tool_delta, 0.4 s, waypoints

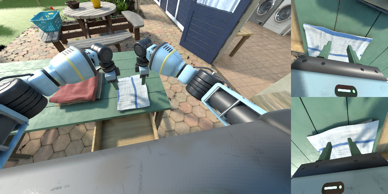R -21 448 450, -6 100 -1, 21 1 -98, 51. L -178 448 408, 7 100 1, -21 1 98, 50. Base. Head -10 55. Camera 1339, 0 82 57, 100 0 0

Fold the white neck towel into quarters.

R499501569501497496500 L499500570499499497500 B500500500 E501500
